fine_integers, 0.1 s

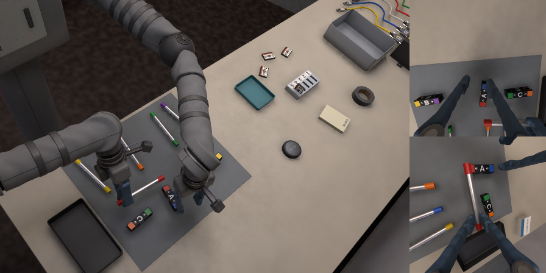R 566 -13 72, 36 -6 -93, 92 -14 36, 14. L 693 113 63, 8 -2 -100, -29 -96 0, 41. Camera 840 -201 1008, -25 46 -85, 70 70 17
56606,-1276,7172,21538,18463,3439,1352,69312,11311,6342,30939,-4532,1338,4093

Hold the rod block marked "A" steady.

56600,-1257,7184,21535,18460,3440,0,66187,9792,5978,31236,-3621,257,4093
